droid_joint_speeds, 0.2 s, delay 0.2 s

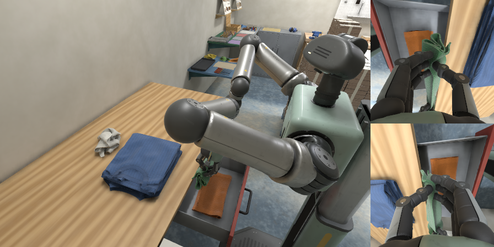R joints 120 24 -111 136 -68 5 17, 387 -92 977, 14 -1 -99, -99 -3 -14, 3, tips 0 -7 143, 23 6 144, 0 13 147, -23 7 145. L joints 117 28 -109 138 -71 5 19, 378 109 977, 14 0 -99, 99 2 14, 4, tips 0 9 143, 23 -7 145, 0 -13 147, -23 -7 145. Torso joints 725. Base. Camera 204 737 1635, 34 -76 -55, -90 -43 3

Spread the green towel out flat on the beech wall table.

[-0.02, 0.00, 0.00, 0.01, 0.00, -0.03, 0.01, 1.00, 0.000, 0.000, 0.000, 0.000, 0.000, 0.000, 0.000, 0.000, 0.000, 0.000, 0.000, 0.000, 0.00, -0.03, -0.05, 0.00, 0.04, -0.04, 0.02, 1.00, 0.000, 0.000, 0.000, 0.000, 0.000, 0.000, 0.000, 0.000, 0.000, 0.000, 0.000, 0.000, 0.035, 0.000, 0.000, 0.00]
